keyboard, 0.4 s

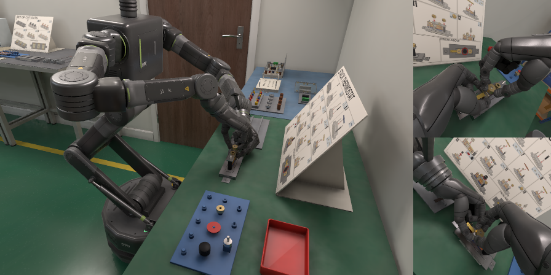R 94 425 696, 0 100 1, 100 0 3, 12, tips 15 32 124, 24 57 125, 6 60 125, -10 41 65, -21 39 59. L 98 457 699, -55 47 -69, -78 0 62, 5, tips 16 -32 124, 15 -61 125, 7 -44 65, -10 -42 57, -21 -41 52. Base. Camera 491, 1 50 87, 100 -1 0

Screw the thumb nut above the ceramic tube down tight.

R> d1 w2 e22 x12 thumb 0 3 -2 index 0 -1 -1 middle 0 -3 -1 ring 0 0 -4 little 0 0 -3 L> x5
